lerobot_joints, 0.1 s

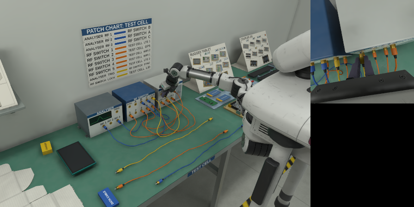R joints 50 96 -90 75 85 -69 27, 930 -128 912, 42 1 -91, 1 -100 0, 13. Torso joints 588. Base. Camera -65 755 1666, 66 -54 -52, -62 -78 2
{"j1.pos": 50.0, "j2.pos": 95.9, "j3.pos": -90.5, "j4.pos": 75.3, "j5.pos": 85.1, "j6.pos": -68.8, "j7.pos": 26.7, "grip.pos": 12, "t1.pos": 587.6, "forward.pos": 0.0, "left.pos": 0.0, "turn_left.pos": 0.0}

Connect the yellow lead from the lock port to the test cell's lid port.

{"j1.pos": 48.1, "j2.pos": 95.4, "j3.pos": -90.3, "j4.pos": 72.0, "j5.pos": 84.8, "j6.pos": -68.3, "j7.pos": 25.2, "grip.pos": 0, "t1.pos": 587.6, "forward.pos": 0.1, "left.pos": 0.0, "turn_left.pos": 0.0}
